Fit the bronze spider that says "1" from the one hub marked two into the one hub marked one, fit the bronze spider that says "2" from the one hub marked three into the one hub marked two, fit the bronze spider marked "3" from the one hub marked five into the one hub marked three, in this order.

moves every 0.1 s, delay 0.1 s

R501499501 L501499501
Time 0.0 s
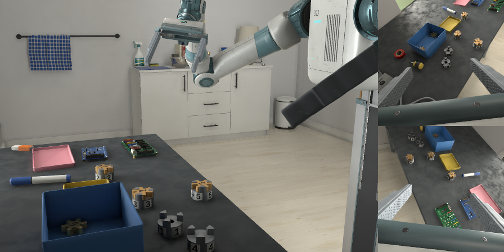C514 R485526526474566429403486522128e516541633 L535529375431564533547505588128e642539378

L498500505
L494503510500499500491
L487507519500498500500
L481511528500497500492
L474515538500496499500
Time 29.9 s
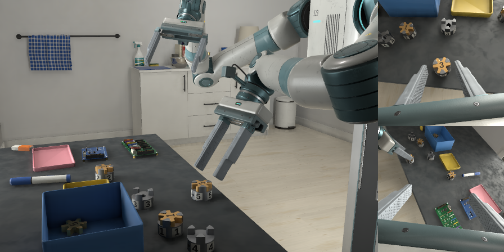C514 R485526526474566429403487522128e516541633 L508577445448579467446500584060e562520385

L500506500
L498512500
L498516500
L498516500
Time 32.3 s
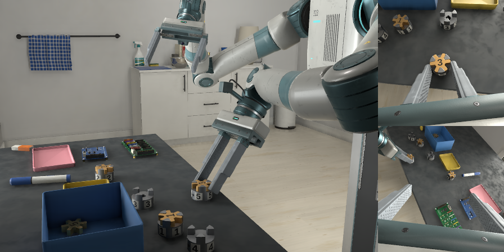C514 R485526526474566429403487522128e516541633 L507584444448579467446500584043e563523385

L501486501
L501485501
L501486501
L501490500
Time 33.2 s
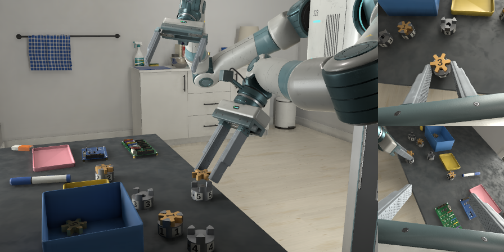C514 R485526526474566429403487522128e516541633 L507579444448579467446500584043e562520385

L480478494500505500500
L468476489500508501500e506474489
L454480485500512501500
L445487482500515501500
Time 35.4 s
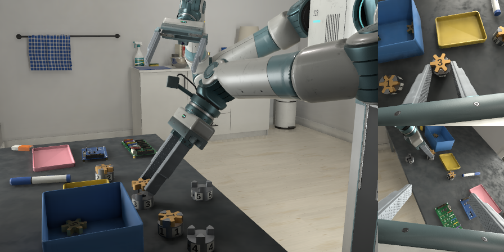C514 R485526526474566429403487522128e516541633 L477581434441579482470500595043e567513380

L501505501
L501505501
L501506501
L501506500
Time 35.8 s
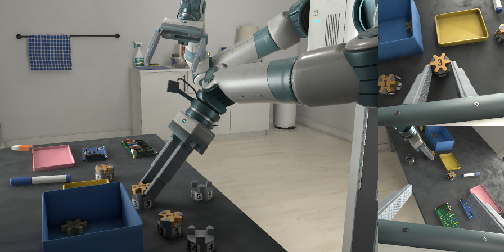C514 R485526526474566429403487522128e516541633 L477582434441579482470500595043e567514380

L501506500
L501505500
L501503501
hold
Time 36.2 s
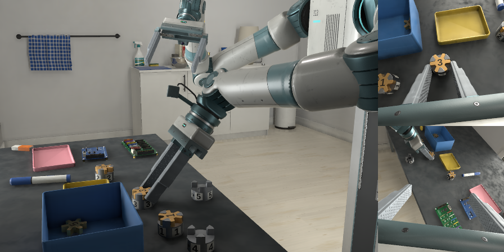C514 R485526526474566429403487522128e516541633 L477585434441579482470500595043e567515380

hold
L501501501500500499517
L501500501
hold
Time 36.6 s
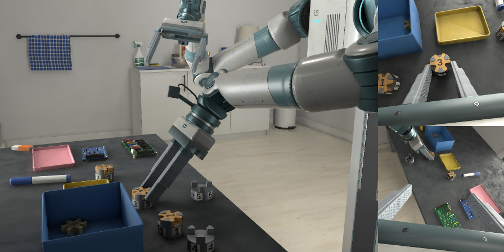C514 R485526526474566429403487522128e516541633 L477585434441578481470500595057e567515380

hold
hold
L501498500
hold
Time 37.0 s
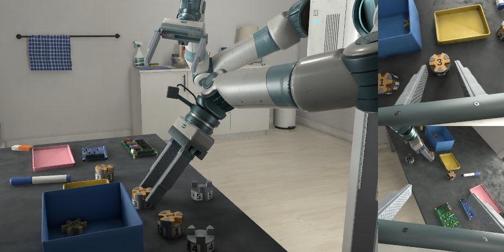C514 R485526526474566429403487522128e516541633 L477585434441579482470500595060e567515380

hold
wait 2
L501492501
L501484501
L502473501
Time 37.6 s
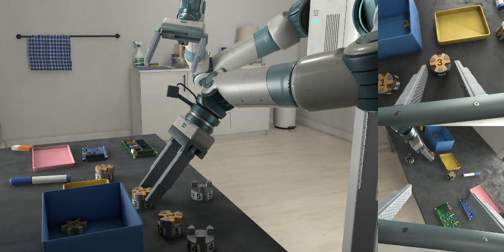C514 R485526526474566429403487522128e516541633 L477584434441579481470500595060e567515380

L505464501500500500518e500481495
L512456503e502476493
L521451506500500500527
L531452508
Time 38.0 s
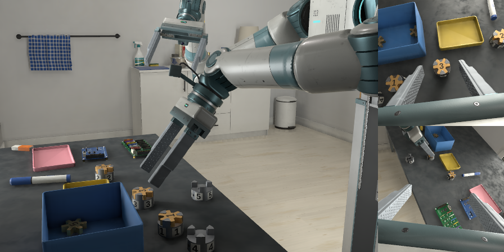C514 R485526526474566429403487522128e516541633 L479572435441579482470500596093e567510379

L537455509500500500517
L538462510
L534469509500500500507
L527477507
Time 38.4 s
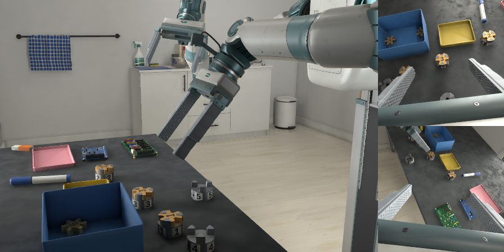C514 R485526526474566429403487522128e516541633 L490558437441578482470500596128e570503376

L519484505
L511491503
hold
hold
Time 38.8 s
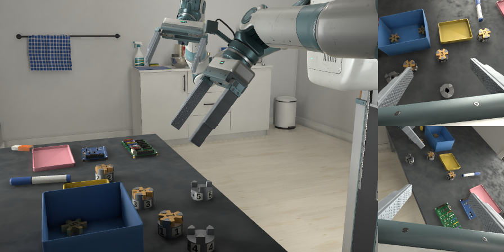C514 R485526526474566429403487522128e516541633 L496553439441578482470500596128e572501375

hold
hold
hold
hold
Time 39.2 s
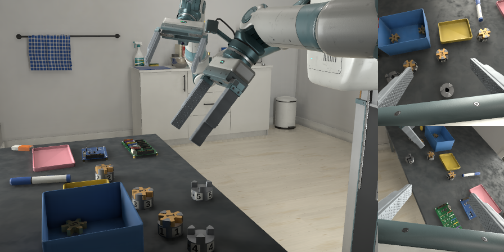C514 R485526526474566429403487522128e516541633 L496553439441579482470500596128e572501375

L501499501
hold
hold
hold
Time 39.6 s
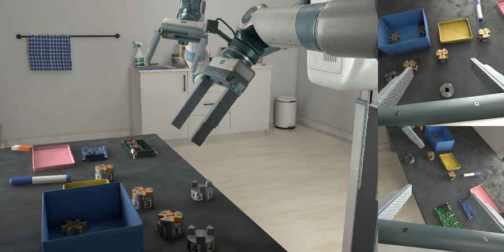C514 R485526526474566429403487522128e516541633 L496553439441579482470500595128e572501375

done
